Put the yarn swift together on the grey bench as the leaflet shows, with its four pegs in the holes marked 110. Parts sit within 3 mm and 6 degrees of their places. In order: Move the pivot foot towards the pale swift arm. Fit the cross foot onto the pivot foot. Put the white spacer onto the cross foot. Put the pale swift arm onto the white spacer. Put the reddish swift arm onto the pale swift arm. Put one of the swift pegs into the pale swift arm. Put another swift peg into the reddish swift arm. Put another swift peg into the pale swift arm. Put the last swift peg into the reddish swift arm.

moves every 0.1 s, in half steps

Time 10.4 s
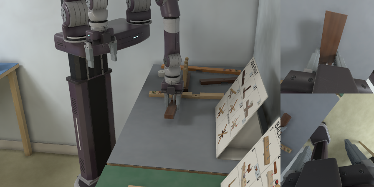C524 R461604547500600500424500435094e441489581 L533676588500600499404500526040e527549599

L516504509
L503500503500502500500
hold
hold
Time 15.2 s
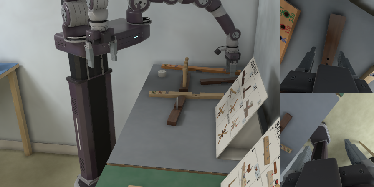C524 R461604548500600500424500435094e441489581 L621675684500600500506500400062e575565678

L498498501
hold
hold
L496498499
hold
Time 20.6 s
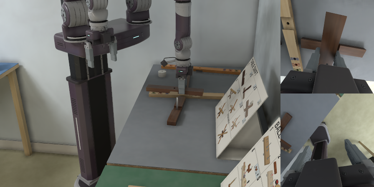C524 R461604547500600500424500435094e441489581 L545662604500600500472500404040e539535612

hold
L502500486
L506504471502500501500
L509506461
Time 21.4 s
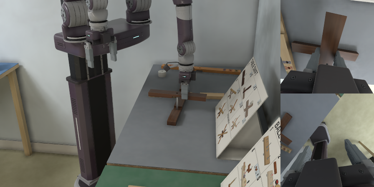C524 R461604547500600500424500435094e441489581 L547665595500600500472500404040e538539608

L500510500
L499512502
L499518502
L498532499
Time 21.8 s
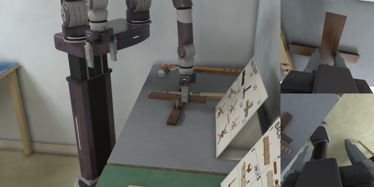C524 R461604547500600500424500435094e441489581 L547668595500600500472500404040e538542607

L500548500
L499558502
L499556502
L499544502
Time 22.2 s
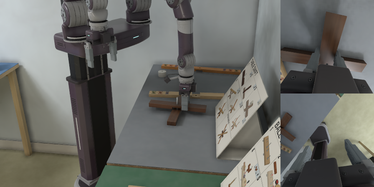C524 R461604547500600500424500435094e441489581 L547680595500600500472500404040e539554605

L499530502
L499514502
hold
hold
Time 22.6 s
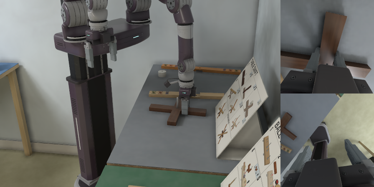C524 R461604547500600500424500435094e441489581 L547684595500600500472500404040e540557605

hold
L498502501500500500532
hold
hold
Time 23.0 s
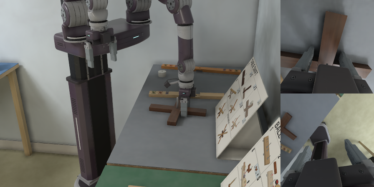C524 R461604547500600500424500435094e441489581 L547685595500600500472500404072e540558605

L499498502
L499488502
L499472502
L503450518
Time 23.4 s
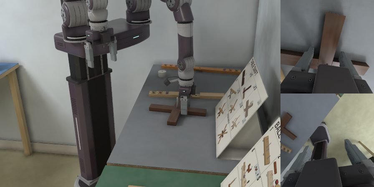C524 R461604547500600500424500435094e441489581 L547682595500600500472500404072e540555605

L513430541
L523420571500502500500
L531420596500504500500
L532424613502504501500
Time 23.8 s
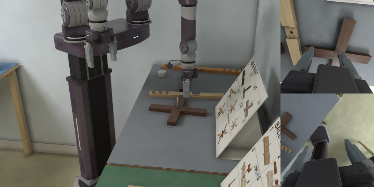C524 R461604547500600500424500435094e441489581 L552665610501600499470499405072e545539615

L531430619502504501500
L523436623502504501500
L516440627
L509446631
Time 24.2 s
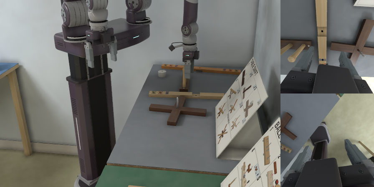C524 R461604547500600500424500435094e441489581 L556652636500600499468499405072e549526637

L500456633504502499500
L490468637
L482480638504498501500
L473492640504496501500
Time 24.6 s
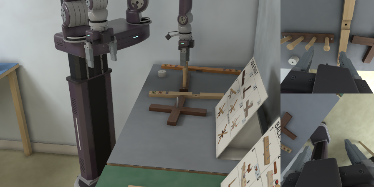C524 R461604548500600500424500435094e441489581 L553647663500600498468499405072e546519661

L467504638
L458518634504496499500
L449532629504494501500
L443544621506492502500
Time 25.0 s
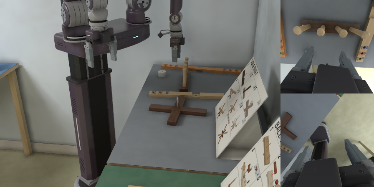C524 R461604548500600500424500435094e441489581 L543652690500600498471498404072e538523685

L439554614506492502500
L435562606504494501500
L432568599504494501500
L442564581506494502500
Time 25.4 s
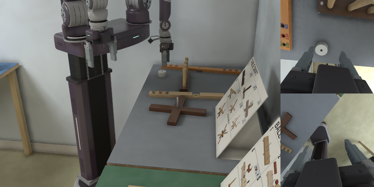C524 R461604548500600500424500435094e441489581 L530666710501600498475498403072e527537704

L456554558
L476536533504498501500
L490516514
hold
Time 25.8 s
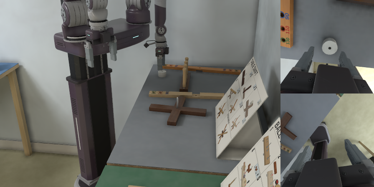C524 R461604548500600500424500435094e441489581 L526673716500600499476499403072e521545710

L499498502
hold
L501506496
L505518489
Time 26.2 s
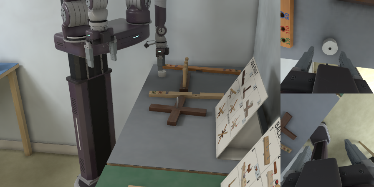C524 R461604548500600500424500435094e441489581 L526674716500600500476500403072e521546709

L506528485
L505532489
L503534497
L501534498
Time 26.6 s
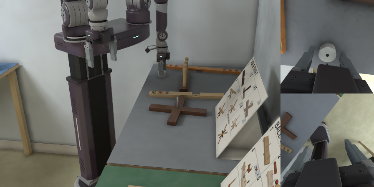C524 R461604548500600500424500435094e441489581 L527681714500600500476500403072e522553707

L500526500
hold
hold
hold
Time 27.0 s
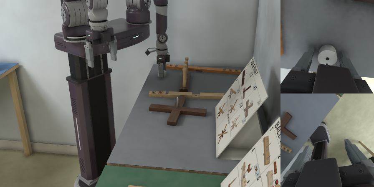C524 R461604548500600500424500435094e441489581 L527683714500600500476500403072e522556707

L499498498
hold
hold
L500500500500498500460
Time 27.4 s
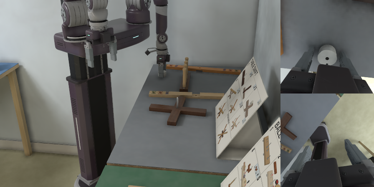C524 R461604548500600500424500435094e441489581 L527683714500600500476500403072e522556707

L500500500500498500460
L498498499500500500460
L499498498500500500490
L501490498500500500490
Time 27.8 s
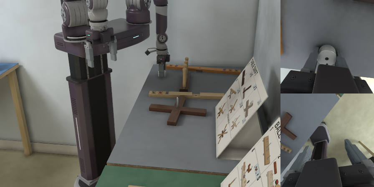C524 R461604548500600500424500435094e441489581 L527683714500600500477500403047e522556707

L500478500500500500490
L507458491
L520438474
L536420452
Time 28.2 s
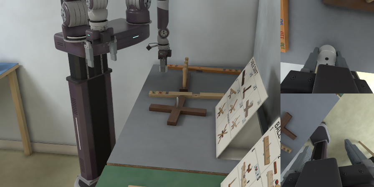C524 R461604548500600500424500435094e441489581 L529675712500600500477500403047e524548704

L550410433
L559406417498502499500
L560410407
L554420397
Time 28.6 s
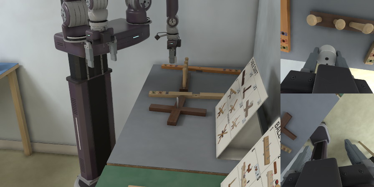C524 R461604548500600500424500435094e441489581 L541656697500600502477502403047e532529690

L547434386
L537448375
L527466366494500498500
L515486361
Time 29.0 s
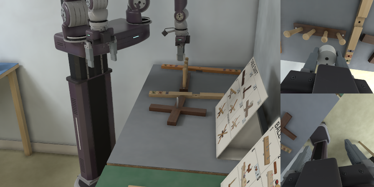C524 R461604548500600500424500435094e441489581 L550644669500600502477502403047e538518670

L501504359
L492516360
L484526360
L479534363e516530384
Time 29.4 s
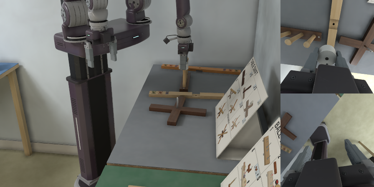C524 R461604548500600500424500435094e441489581 L550646644500600502477502403047e537520648

Re501498498 L474540366e520534377
L473542368e510538378
L473544370496500501500e488546395
Re500500500 L474542385e480546417
